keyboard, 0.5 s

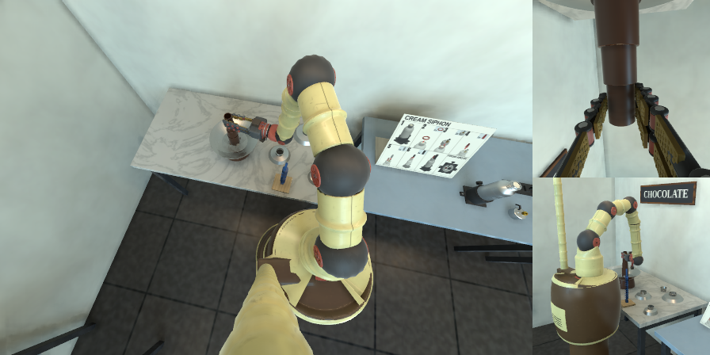R -173 778 594, -92 9 37, -37 0 -93, 36. Camera 1068, 0 93 36, 100 0 0

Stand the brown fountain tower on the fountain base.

> f1 w1 z26
